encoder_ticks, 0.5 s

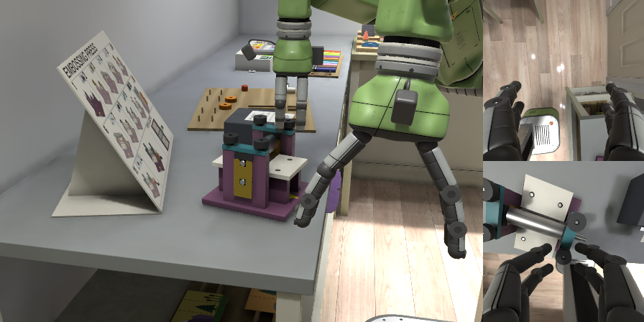R joints -51 9 88 10 129 135 -96, 394 184 937, 0 0 -100, 11 -99 0, 35, tips 19 -25 147, 18 26 147, -18 26 147, -18 -25 146. L joints 69 -18 93 47 127 138 -125, 246 628 969, 8 23 -97, 99 -7 7, 126, tips 18 74 147, 18 -74 147, -18 -74 147, -18 74 147. Torso joints 662. Base. Camera 276 1134 1229, 20 -91 -36, -98 -22 0
1471,2148,3049,2156,3519,3585,952,35,19,-25,147,18,26,147,-18,26,147,-18,-25,146,2832,1846,3109,2583,3493,3623,621,126,18,74,147,18,-74,147,-18,-74,147,-18,74,147,662,0,0,2048

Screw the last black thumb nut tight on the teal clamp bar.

1459,2109,3079,2169,3515,3592,963,35,19,-25,147,18,26,147,-18,26,147,-18,-25,146,2832,1847,3108,2583,3493,3623,621,126,18,74,147,18,-74,147,-18,-74,147,-18,74,147,662,0,0,2048
